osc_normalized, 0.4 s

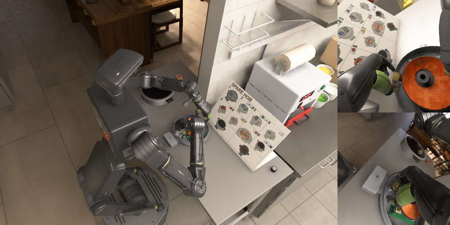R 326 -60 57, 0 0 -100, -1 100 0, 21, tips 15 21 124, 17 70 125, 6 43 74, -10 40 66, -22 39 60. L 497 -41 64, 0 0 -100, -50 87 0, 22, tips 15 -21 124, 15 -72 125, 7 -44 74, -10 -41 66, -21 -39 59. Base. Camera -174 -710 1205, 35 54 -76, 85 -52 2

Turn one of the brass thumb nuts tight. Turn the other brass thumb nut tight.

[0.138, -0.033, -0.002, 0.000, 0.000, 0.000, 0.54, 0.000, 0.000, 0.000, 0.004, 0.007, 0.004, 0.000, 0.000, 0.000, 0.000, 0.000, 0.000, 0.000, 0.000, 0.000, 0.007, 0.006, -0.004, 0.000, 0.000, 0.000, 0.55, 0.000, 0.000, 0.000, 0.000, 0.000, 0.000, 0.000, 0.000, 0.000, 0.000, 0.000, 0.000, 0.000, 0.000, 0.000, 0.000, 0.000, 0.000]
